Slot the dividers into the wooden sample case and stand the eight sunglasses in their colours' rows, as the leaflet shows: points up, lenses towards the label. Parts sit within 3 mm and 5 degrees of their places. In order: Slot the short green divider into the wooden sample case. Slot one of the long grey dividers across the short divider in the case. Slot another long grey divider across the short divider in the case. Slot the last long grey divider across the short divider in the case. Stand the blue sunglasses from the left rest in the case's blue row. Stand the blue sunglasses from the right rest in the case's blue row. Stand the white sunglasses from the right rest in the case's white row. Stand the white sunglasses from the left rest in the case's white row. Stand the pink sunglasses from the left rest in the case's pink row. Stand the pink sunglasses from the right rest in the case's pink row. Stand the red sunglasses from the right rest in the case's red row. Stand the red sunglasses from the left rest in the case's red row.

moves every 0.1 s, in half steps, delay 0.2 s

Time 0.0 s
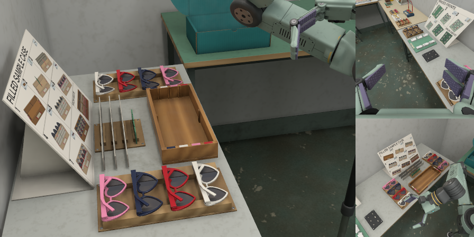C532 R566584429476561424405502531120e548596544

hold
B501498495
B502492482
B505485465
B507478449
B508473438
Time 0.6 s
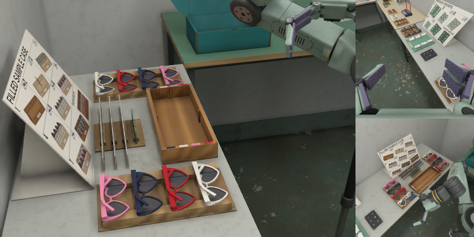C532 R563584433474561425406501534120e548596547

B508471434
B508471433
B507474440
B506480454
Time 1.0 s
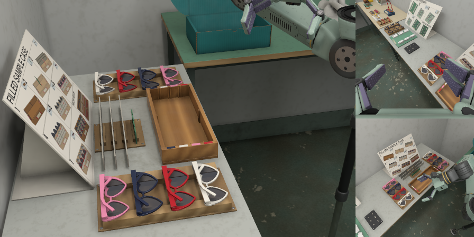C532 R545584464461561431413502550120e550596576

B504487469
hold
hold
hold
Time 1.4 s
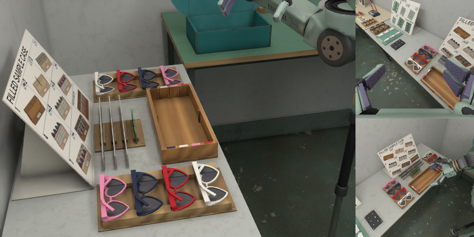C532 R537584488454561436420502560120e556596601

hold
hold
hold
hold
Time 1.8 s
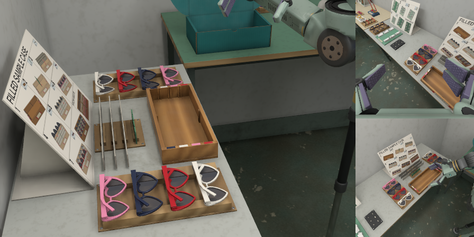C532 R537584487454561436420502560120e556596601

R490512503508496504500
R478526503516492506500
R468540503526488509500
R465544503529488509500
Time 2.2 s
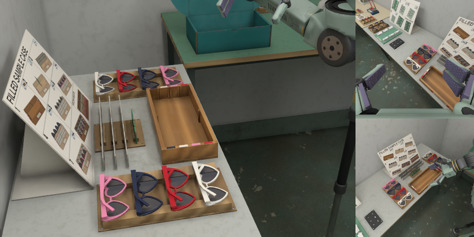C532 R536586487454563437419498558120e556596601

R463548504530486511500
R462548505531486512500
R460548506532486511500
R460546506532486511500
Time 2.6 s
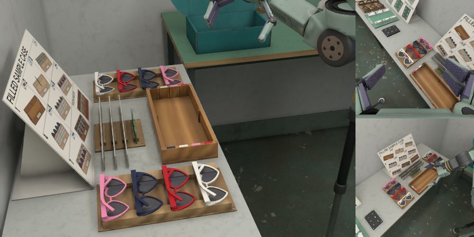C532 R528595488455571446414482548120e553596599

R460546506531486512500
R462548505531486512500
R462546505531486512500
R460548506532486511500
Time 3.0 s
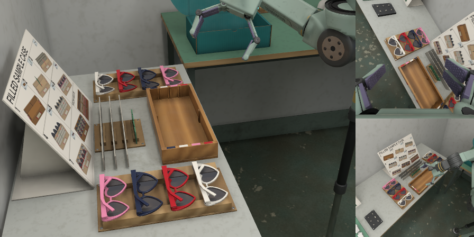C532 R520605489453578458412465533120e551595597

R460546506531486512500
R462546505530488511500
R462546505530488511500e485492479
R460546506531486512500
